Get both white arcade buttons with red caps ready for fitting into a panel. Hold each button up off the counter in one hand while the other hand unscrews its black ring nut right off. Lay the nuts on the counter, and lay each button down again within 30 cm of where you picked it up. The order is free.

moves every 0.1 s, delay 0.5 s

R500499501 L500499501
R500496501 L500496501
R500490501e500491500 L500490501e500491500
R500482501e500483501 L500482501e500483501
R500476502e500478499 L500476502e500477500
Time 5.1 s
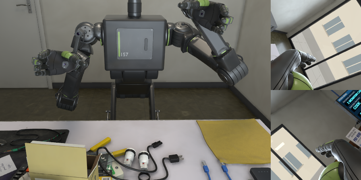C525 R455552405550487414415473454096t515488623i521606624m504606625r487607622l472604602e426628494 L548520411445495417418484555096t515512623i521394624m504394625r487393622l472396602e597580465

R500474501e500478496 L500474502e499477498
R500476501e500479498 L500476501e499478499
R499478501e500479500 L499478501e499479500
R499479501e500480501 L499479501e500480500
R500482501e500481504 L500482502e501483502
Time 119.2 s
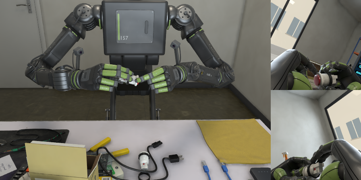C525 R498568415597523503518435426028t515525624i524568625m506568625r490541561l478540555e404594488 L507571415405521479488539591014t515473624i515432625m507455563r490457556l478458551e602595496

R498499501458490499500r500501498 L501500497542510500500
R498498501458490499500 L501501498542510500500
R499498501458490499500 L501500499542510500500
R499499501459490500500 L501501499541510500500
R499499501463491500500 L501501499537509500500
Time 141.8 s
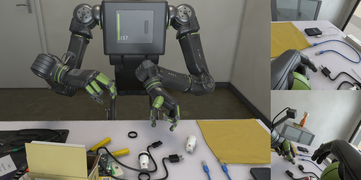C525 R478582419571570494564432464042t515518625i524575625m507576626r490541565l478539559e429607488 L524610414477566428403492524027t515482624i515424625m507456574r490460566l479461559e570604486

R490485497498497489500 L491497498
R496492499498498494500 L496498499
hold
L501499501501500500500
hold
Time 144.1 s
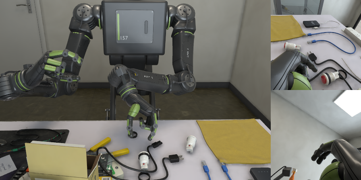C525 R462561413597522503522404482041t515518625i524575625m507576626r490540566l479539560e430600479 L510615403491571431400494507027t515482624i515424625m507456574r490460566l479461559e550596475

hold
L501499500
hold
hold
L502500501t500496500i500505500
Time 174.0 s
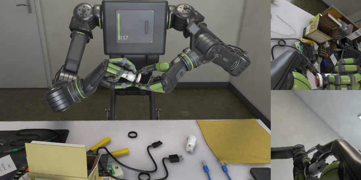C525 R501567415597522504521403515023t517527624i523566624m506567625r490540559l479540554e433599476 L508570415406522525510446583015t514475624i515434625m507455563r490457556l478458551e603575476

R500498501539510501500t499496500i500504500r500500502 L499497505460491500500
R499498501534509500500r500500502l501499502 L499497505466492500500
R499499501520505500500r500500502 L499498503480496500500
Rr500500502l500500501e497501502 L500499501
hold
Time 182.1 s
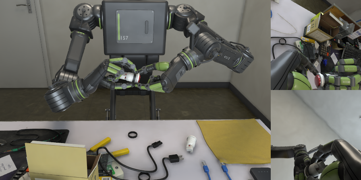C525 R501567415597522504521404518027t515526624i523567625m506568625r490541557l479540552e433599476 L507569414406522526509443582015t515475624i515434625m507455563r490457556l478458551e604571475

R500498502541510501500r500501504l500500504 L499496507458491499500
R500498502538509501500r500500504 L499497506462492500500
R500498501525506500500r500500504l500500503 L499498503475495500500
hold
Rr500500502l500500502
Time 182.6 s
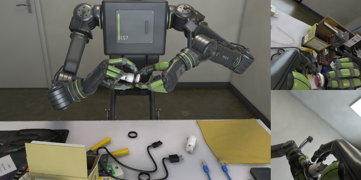C525 R501567415597523504523404484039t515520624i523574625m506575625r490540560l479539554e427603484 L508570414405529509501473596015t515475624i515434625m507455563r490457556l478458551e609576483

L501500500500499501500
hold
hold
R499499502499500500500t500503500i500497500m500497500 L499498501501500500500
R499500501497500500500t500505500i500496500m500496500 L499499501503500501500
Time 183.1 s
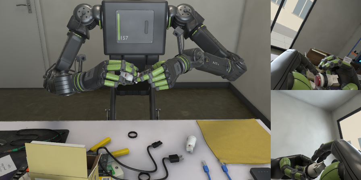C525 R501567415597522504520422441041t515519624i523575625m506575625r490540565l479539558e418603489 L508569415406530486492519598015t514475624i515434625m507455563r490457556l478458551e607586490

R500499501492498500500i500496500m500496500 L500499500509501501500
R500499501484496500500t500504500i500496500m500496500 L500499499516503500500t504476492
R500500500472493499500t500504500i500496500m500496500e529503487 L500500497528507500500
R499500500461491499500t500501500i501500500m501500500 L501501497539509501500
R500499501459491499500t500509498i500497499m500496499r500500499l501500499 L501500497541509501500
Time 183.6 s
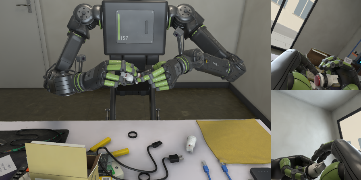C525 R501567416597522503520421442038t515520624i523573625m506574625r490540566l478539559e418603489 L508569415405529486491518598015t514475624i515434625m507455563r490457556l478458551e607586490

R500499501462491499500t501518495i499492498m500491497r500500497l501500497 L500500498538509500500
R499499501475494499500t502523492i498489497m499488495 L499499501524507500500
Rt502520494i499491498m499489496r500500497l501500497 L499498502509503500500
Rt501518495r500500497
Rt501512497i499492498m500493498l500500498
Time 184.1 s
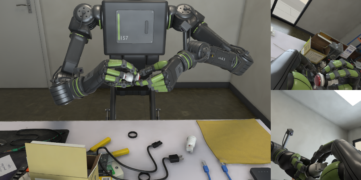C525 R501567415597522503523403488030t515524624i524569625m506570625r490540566l478539559e431602481 L508570414404527510501469595015t516475624i515434625m507455563r490457556l478458551e608572479

Rt501510498i499493499m501494499r500500498l500500498
Rt500504499i499497499m500497499r499500500l501500500 L499499500499500499500
R500500501502500501500t500499500i500501500m500501500r500500501l500500501 L499499501498500499500
R500499502507501501500t500498500i500503500m499503500 L499498502492498500500
R501499502514503500500t500496500i500505500m500505500r500500501l500500501e498509511 L499498502485496500500t501476492i504524491
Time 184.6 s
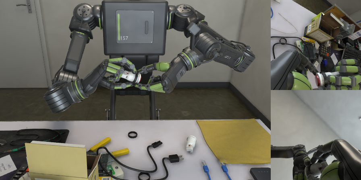C525 R501567415598522503521404518023t515529623i524567625m505568625r491540561l479539555e433599476 L508569415405521525509443581015t516474624i515434625m507455563r490457556l478458551e605570476

R501499501526506501500t500493500i500506500m500507500r500500502l500500502 L500498503474494500500
R500498501537509501500t500493500i500504500m501507500 L500498504463492499500
R499498502541510501500m501503500r500500503l500500502 L500497506459491499500
R500498502540510501500t500498501m501500501l500500502e469501521 L498497506460491500500
R500498501529508500500t500499501 L499498504470493500500
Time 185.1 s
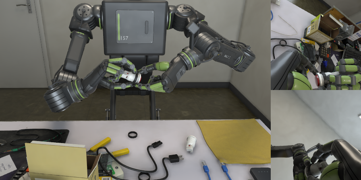C525 R501567415597523504522403510028t515526624i524570625m505569625r491540561l479539555e432600478 L508569414405524521506450586015t516474624i515434625m507455563r490457556l478458551e607571477

R499498500514504499500r499501501l500500502 L500500502486496500500
hold
R500499500 L500500500500500501500
hold
R500499502
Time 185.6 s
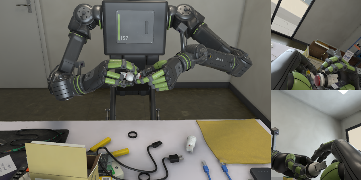C525 R501567416597523504521420444041t515519624i524575625m506576625r491540565l479539558e418603489 L507569415405530488492514599015t515474624i515434625m507455563r490457556l478458551e608585489

hold
Rt500505500i500496500m500494500
R500499501499500500500 L500499501501500500500
R500499501497499500500t500505500i500495500m500494500 L499499500503500500500
R499499501491498500500t500504500i500496500m500496500 L499499500509502499500
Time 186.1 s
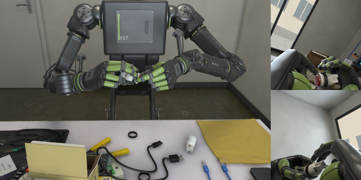C525 R501567415598522503519424438041t515519625i524575625m506575626r490540566l478539560e417603490 L508569415405528484490521597015t515474624i515434625m507455563r490457556l478458551e607587490

R499499501483496500500t500503499i499499500m500498499 L500499500516504500500
R500500501472493500500t501511497i499496499m500495498r500500498l501500498 L501500498527506500500e507470481
R500500500463491499500t501516496i499494499m500492497r500500497 L501501496538508500500e499473476
R500499500460491499500t501516496i499493498l501500497 L501500496541509500500e490482476
R499499501460491499500t502518495i499492498m499490496r500500497 L500500498539509500500
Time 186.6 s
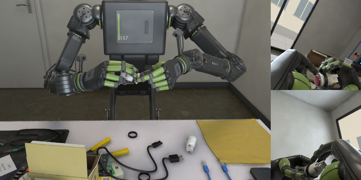C525 R501567416597522503520421441031t515523625i524570625m506569626r490540566l478539560e419604489 L507569415405529486490517598015t515474624i515434625m507455563r490457556l478458551e608584489

R499498502471493499500t502520494i499492498r500500497l501500497 L499499500528507500500
Rt502521494i499491498m500489496r500500497 L500499501512504500500
R499498503497499500500t501520495m500490497r500500497l500500498 L500499502503501500500
Rt501513497i499494499m500493498r500501497l500500498
Rt501511497i499495499m500494498r500500498
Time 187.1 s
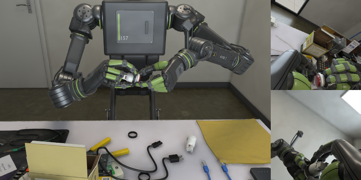C525 R501567415597522503522403500027t515526624i523568625m507568625r490540563l479539557e433600478 L508570414405526516504458591015t515475624i515434625m507455563r490457556l478458551e606573477

R500499500501500500500t500506499i500498500m500497499r500500499 L500499500499500500500
R500499500502500500500t500501500i500500499m501500500r500500502l500500501 L500499500498500500500
R500499501506501501500t500498500i500502500m500502500 L500499501493498500500
R499499502513503501500t500497500i500504500m500504500r500500501 L500498502487497499500
R499499502524506501500t500494500i500507501m500507500r500500502l501500502 L500498503476494499500
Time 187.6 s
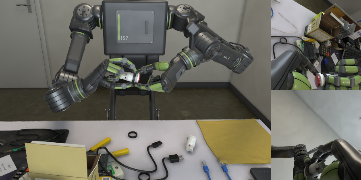C525 R501567416598522503521404519026t515526624i524568625m506567625r490540559l479539553e434599476 L507569415406522525508442581015t515475624i515434625m507455563r490457556l478458551e604572475

R500499501536509501500i500505500e485515526 L500498504464491500500
R500498501541510501500t500497500r500500502l500500502 L499497506459491500500
R499498502540510501500r500500502l500500502 L499496506459491500500
R499499501533508500500r500500502 L499498505466493500500
R499499501518505499500r500500502l500500502 L499499503482496500500
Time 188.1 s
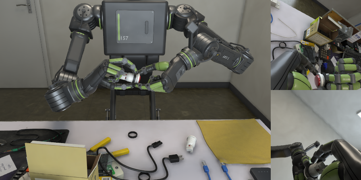C525 R501567415597523504523403503033t515522624i524571625m506571625r490540560l478539554e430601480 L508569414405526518505455589015t515475624i515434625m507455563r490457556l478458551e607574479

Rr500500502
R500499500500500500500r500500502l500500502
hold
hold
R500499502499500500500t500505500i500496500m500495500 L500499501501500500500
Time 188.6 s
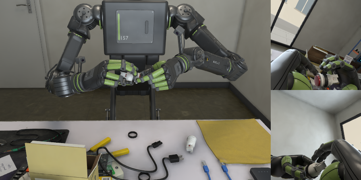C525 R501567416597522504520423439042t515518624i524575625m506575625r490540563l479539557e417603490 L508569415406529484490521597015t515475624i515434625m507455563r490457556l478458551e606588491

R501499502497499500500 L500499501503501500500
R501499501491498500500t500505500i500496500m500495500 L500499500509502500500
R500499500483496500500t500504500i500496500m500496500 L500499499517503500500
R499500500472493499500t500504500i500496500m500497500 L500500497528506500500
R499500500462491499500t500504499i500499500m500498499e533498479 L501501496538509500500e501469475
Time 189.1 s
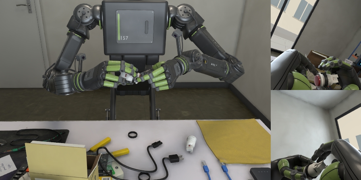C525 R501567416597522503519424438040t515519624i524574625m506574625r490540566l478539560e417603490 L508569415406529483489522597015t515475624i515434625m507455563r490457556l478458551e606588491

R500499501458491499500t501514496i499496499m500494497r500500498l501500498 L501500496542510501500e490480475
R500499501459491499500t502522493i499492498m499489496r500500497 L500500498541510501500
R499498502471493499500t502520494l501500497 L499499500529507500500
R499498502487496500500t501520494i499491498m500487496r500500497 L499499502512503499500
Rm500488496r500500497l501500497
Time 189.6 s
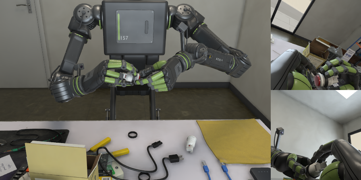C525 R501567415597522504523405477029t515524625i524568625m506569626r490540566l478539560e428604484 L508570414405530504498480598015t515475624i515434625m507455563r490457556l478458551e608577482

R500499502500500500500t501519495i499492498r500500497
Rt501517495i499493498m500490496r500500497l500500498
Rt500515496i499494499m500491497r500501497l500500498
Rt500514497i499495499l500501498
Rt500509498i500497499m500494498
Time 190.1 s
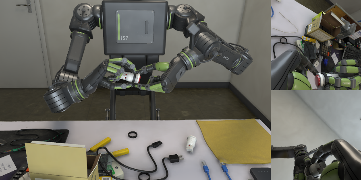C525 R501567415597522504521404521026t516527624i523567625m506568625r490540561l479539556e434598475 L507569415406522525508441580015t515475624i515434625m507455563r490457556l478458551e603572475

R499498501501500500500t500503499i500499499m500498499r500499501l500500501 L499498501499500500500
R499499501503501500500t500499500i500501500m500501500 L500498501496500500500
R500499501510503500500t500497500i500503500m500503500 L500498502490498500500
R500499501519504501500t500495500i500505500m500505500r500500501 L500498503482495500500
R500499502531507501500t500494500i500507501m500506500r500500503l500500502 L500498504469492500500
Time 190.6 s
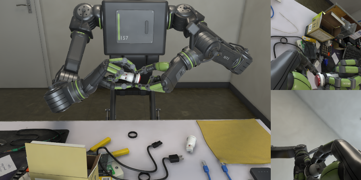C525 R501567415597522504521404520026t515526624i523567625m506568625r491541558l479540552e434598475 L508570415406522525508441581015t515475624i515434625m507455563r490457556l478458551e603572475

R500498502540510501500i500504501m500504500r499500503e479514528 L500498505459491499500
R499498502543510501500t500498500i500502500 L499497506456491499500
R499498501541510501500r500500502l500500502 L499497506458491500500
R499499500528507500500r500500502 L499498504471493500500
R499499501512503499500r500500502l500500502
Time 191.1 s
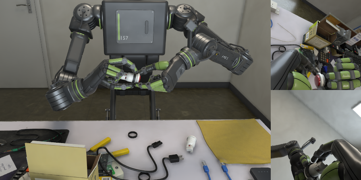C525 R501567415597523504523403489038t515520624i524573625m507574625r491540560l479539554e430602482 L508570414405529511501467595015t515475624i515434625m507455563r490457556l478458551e607576480

Rr500500502 L500500500498499501500
Rr500500502l501500502 L500500500
Rt500502500i500499500m500497500r500501502
R500498501499500500500t500505500i500496500m500495500
R500498501498500500500m500495500 L500499501502500500500
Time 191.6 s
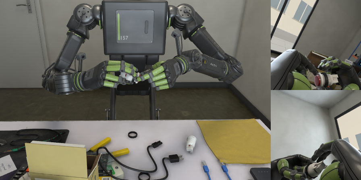C525 R501567416598522504519427435042t515518624i524575625m507576625r490540564l478539557e415602490 L508569415406529481489526596015t515475624i515434625m507455563r490457556l478458551e605590492

R500499501492498500500t500504500i500496500m500495500e512506499 L500499500508502500500
R500500501485496500500t500504500i500496500m500496500 L500499499515504500500
R500500500474494500500i500496500 L501500498526506501500
R500499500463492499500t500506499i500499500m500497499r500500499 L501500496537508501500e505466475
R500499501458490499500t501515496i499495499m499492497r500500497l500500498 L501500496542509500500e493477474
